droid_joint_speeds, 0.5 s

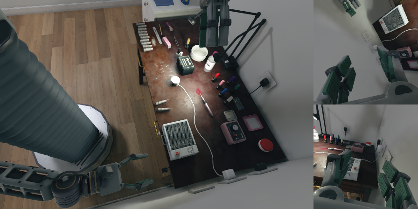R joints 11 3 -23 82 -117 28 -52, 666 55 965, 67 71 -24, 70 -70 -12, 70. L joints 39 57 -13 91 89 -82 44, 659 394 1263, 46 -54 -70, -31 65 -70, 60. Torso joints 508. Camera 694 17 1549, -19 41 -89, 85 52 7

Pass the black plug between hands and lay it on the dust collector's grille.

[0.04, -0.01, -0.01, -0.08, 0.07, -0.02, -0.07, 0.37, 0.72, -0.34, -0.42, -0.48, -0.23, -0.39, -0.60, 0.46, 0.000]
